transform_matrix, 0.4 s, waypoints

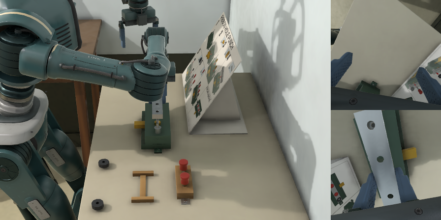R 380 39 922, 0 0 -100, -100 1 0, 32. L 324 338 992, -1 0 -100, 94 34 -1, 110. Base. Camera 356 -1261 1673, 3 85 -52, 100 -4 0
right matrix: -0.015 -1.000 -0.002 0.380 -1.000 0.015 0.001 0.039 -0.001 0.002 -1.000 0.922; gripper: 0.032
left matrix: -0.336 0.942 -0.009 0.324 0.942 0.336 -0.003 0.338 0.000 -0.009 -1.000 0.992; gripper: 0.110
base: 0.000 0.000 0.000

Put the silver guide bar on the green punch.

right matrix: -0.014 -1.000 -0.002 0.380 -1.000 0.014 0.001 0.038 -0.001 0.002 -1.000 0.915; gripper: 0.026
left matrix: -0.336 0.942 -0.009 0.323 0.942 0.336 -0.003 0.338 0.000 -0.009 -1.000 0.992
